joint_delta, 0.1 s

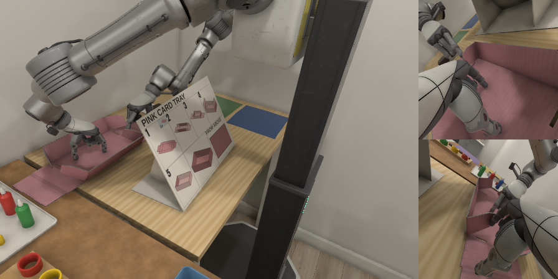R joints 54 27 -104 86 13 -8 46, 498 86 49, 3 18 -98, 18 97 19, 57, tips 10 1 134, 16 101 135, 7 47 80, -11 43 72. L joints 41 44 -64 69 106 -65 -99, 550 282 18, 0 -1 -100, 39 92 -1, 54, tips 11 -2 134, 16 -98 135, 7 -47 79, -11 -44 70. Torso joints 941. Base. Camera -196 785 630, 40 -74 -54, -86 -51 7

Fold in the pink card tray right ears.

R545519466527520504509499t500500500i501501501m500500500r500500499 L499497497497496503501501t500500501i500498500m500500499r500500500 B500500500
